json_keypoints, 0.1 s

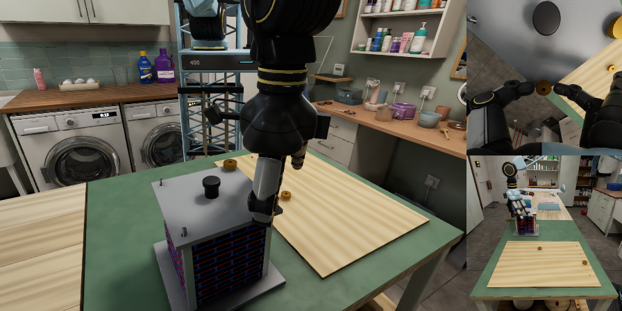R 903 100 175, -1 0 -100, -92 38 1, 33, tips 0 -30 158, 30 125 157, 0 27 160, -30 125 157. Base. Camera 1213 17 413, -89 7 -44, 7 100 1
{"arm": {"points": [903.9, 100.1, 295.3, 927.6, 89.7, 175.2, 878.6, 110.0, 175.4], "thumb": [0.0, -29.6, 157.6], "index": [30.3, 124.6, 156.9], "middle": [0.0, 26.8, 160.3], "ring": [-30.3, 124.8, 156.9]}, "base": [0.0, 0.0, 0.000]}

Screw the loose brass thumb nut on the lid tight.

{"arm": {"points": [904.1, 99.7, 295.3, 924.8, 90.5, 175.2, 882.0, 108.4, 175.4], "thumb": [0.0, -25.6, 157.6], "index": [30.3, 124.3, 157.2], "middle": [0.0, 21.8, 160.3], "ring": [-30.3, 124.2, 156.8]}}
